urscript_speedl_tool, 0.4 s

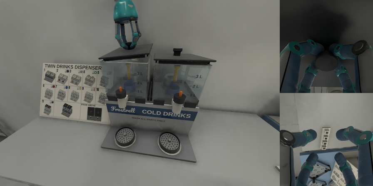R 296 105 75, 21 96 20, 72 -29 63, 42, tips 0 -28 123, 28 0 123, 0 28 123, -28 0 123. L -38 24 403, 10 100 0, 81 -8 58, 17, tips 0 15 119, 14 0 119, 0 -16 120, -16 0 120. Base. Head 30 30. Camera 1121, 0 50 87, 100 0 0

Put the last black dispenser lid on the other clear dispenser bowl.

speedl(in_tool([0.000, 0.000, 0.000, 0.00, 0.00, 0.00]), a=5) # right
rq_move(169) # right
set_thumb([0.000, 0.000, 0.000]) # right
set_index([0.000, 0.000, 0.000]) # right
set_middle([0.000, 0.000, 0.000]) # right
set_ring([0.000, 0.000, 0.000]) # right
speedl(in_tool([-0.001, -0.014, 0.002, 0.00, 0.00, 0.00]), a=5) # left
rq_move(251) # left
set_thumb([0.000, 0.000, 0.000]) # left
set_index([0.000, 0.000, 0.000]) # left
set_middle([0.000, 0.000, 0.000]) # left
set_ring([0.000, 0.000, 0.000]) # left
set_base([0.000, 0.000, 0.000])
set_head([0.00, 0.00])
